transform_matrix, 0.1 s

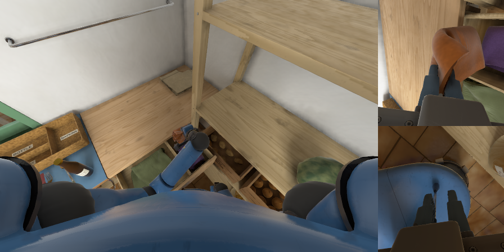R 209 -194 512, 10 0 -100, 0 -100 0, 21. L 467 29 953, 63 34 -70, -61 -34 -71, 11. Base. Head 0 58. Camera 99 0 1592, 53 0 -85, 0 -100 0
right matrix: 0.995 -0.001 0.099 0.209 -0.001 -1.000 0.002 -0.194 0.099 -0.003 -0.995 0.512; gripper: 0.021
left matrix: 0.482 -0.612 0.627 0.467 -0.876 -0.342 0.340 0.029 0.007 -0.713 -0.701 0.953; gripper: 0.011
base: 0.000 0.000 0.000
head: -0.001 1.012

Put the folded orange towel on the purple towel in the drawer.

right matrix: 0.995 -0.001 0.099 0.209 -0.001 -1.000 0.002 -0.194 0.099 -0.002 -0.995 0.512
left matrix: 0.433 -0.645 0.630 0.465 -0.901 -0.310 0.303 0.026 0.000 -0.698 -0.716 0.937; gripper: 0.006
